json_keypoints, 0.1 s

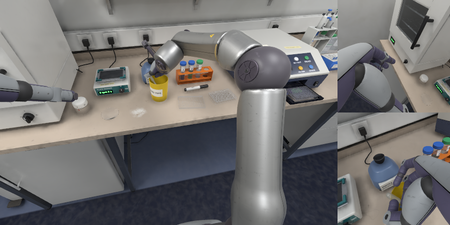R 679 -191 135, 47 47 -75, 60 -79 -12, 9, tips 17 29 113, 25 73 114, 6 36 98, -11 30 87. L 287 100 389, 67 -28 -68, -31 -95 9, 106, tips 17 12 136, 28 -115 137, 5 -116 138, -18 -116 134. Camera 45 -30 546, 65 -26 -72, -37 -93 0
{"right": {"points": [622.2, -247.4, 224.3, 670.2, -179.5, 136.5, 687.4, -202.3, 133.0], "thumb": [16.9, 29.0, 112.7], "index": [25.1, 72.7, 113.9], "middle": [5.5, 35.9, 97.8], "ring": [-10.9, 30.1, 87.2]}, "left": {"points": [205.8, 134.5, 471.4, 266.9, 40.9, 394.8, 306.1, 159.8, 384.0], "thumb": [16.5, 12.1, 135.8], "index": [28.4, -114.9, 137.3], "middle": [5.5, -115.6, 137.8], "ring": [-17.6, -116.0, 133.8]}}

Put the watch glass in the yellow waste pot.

{"right": {"points": [619.1, -248.1, 238.8, 664.6, -180.9, 149.1, 682.4, -203.9, 145.7], "thumb": [17.0, 28.9, 112.7], "index": [25.2, 72.1, 113.9], "middle": [5.5, 36.3, 98.2], "ring": [-10.9, 30.5, 87.6]}, "left": {"points": [205.7, 134.5, 471.4, 266.8, 41.0, 394.8, 306.0, 159.8, 384.0]}}
